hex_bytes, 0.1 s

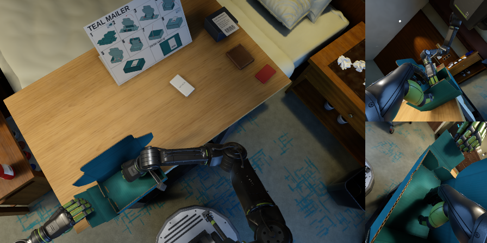R -174 1102 135, 6 97 24, -86 17 -48, 40, tips 15 19 124, 21 73 125, 4 75 125, -13 75 122, -28 77 109. L -337 1009 -19, 57 69 44, -55 72 -41, 32, tips 15 -21 125, 21 -68 125, 4 -68 125, -12 -69 122, -28 -71 109. Base. Camera 1125, 0 95 30, 100 -1 0

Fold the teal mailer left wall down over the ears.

8008008008008008007368008008008008008008008008008008008008008008007F77DB80582B8007F9973800800800800800800800800800800800800800800800800800800
